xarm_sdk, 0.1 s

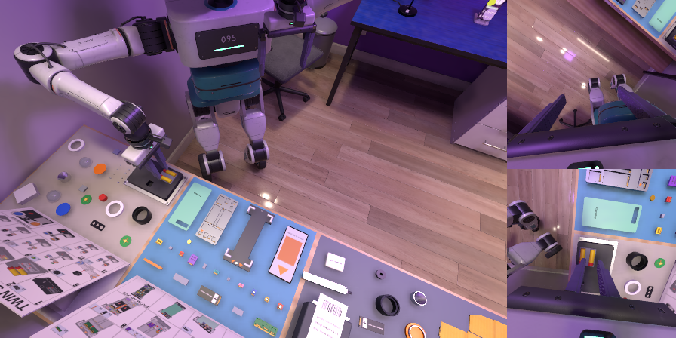R 407 -317 90, 1 0 -100, 73 -68 1, 27. L 268 143 298, 0 0 -100, 0 -100 0, 128. Base. Camera 887 -147 826, -47 16 -87, 29 96 2
right.set_servo_cartesian([407.0, -316.8, 89.8, 179.6, 0.0, 46.8])
right.set_gripper_position(182)
left.set_servo_cartesian([268.5, 143.4, 298.4, 179.9, 0.1, 0.0])
left.set_gripper_position(850)
base.move(0.0, 0.0, 0.0)

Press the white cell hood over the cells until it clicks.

right.set_servo_cartesian([408.0, -317.2, 96.8, 179.7, 0.2, 46.8])
left.set_servo_cartesian([268.5, 143.3, 298.4, 179.9, 0.0, 0.0])
